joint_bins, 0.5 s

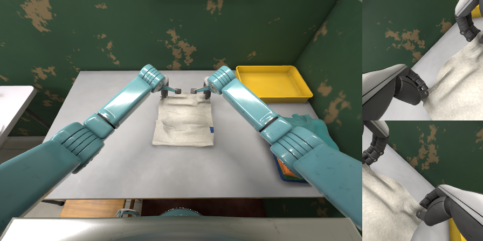R joints 49 11 -45 69 11 -67 42, 621 -116 56, 1 0 -100, 100 -4 1, 0, tips 16 45 122, 21 57 125, 4 54 123. L joints 51 5 -45 63 10 -63 37, 629 74 56, 2 0 -100, -100 5 -2, 0, tips 15 -45 122, 20 -57 125, 4 -54 124. Torso joints 330. Base. Head 0 56. Camera 131 0 594, 56 0 -83, 0 -100 0

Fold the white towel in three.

118 139 130 176 123 99 136 0 128 128 128 128 128 128 128 128 128 116 142 130 181 124 97 134 0 128 128 128 128 128 128 128 128 128 128 128 128 128 128 128
